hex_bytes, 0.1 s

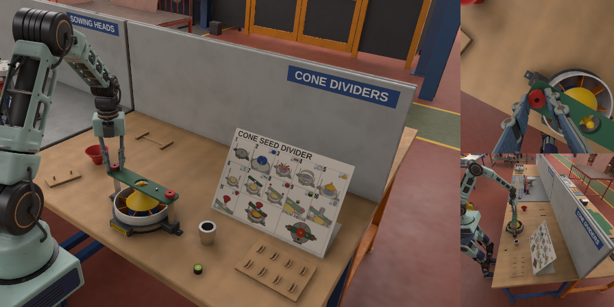R -359 706 1071, 0 100 -1, 98 0 20, 30. Base. Camera 1714, 3 52 86, 100 -5 0

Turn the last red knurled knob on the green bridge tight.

8008008007FD806A9FDB2800800800
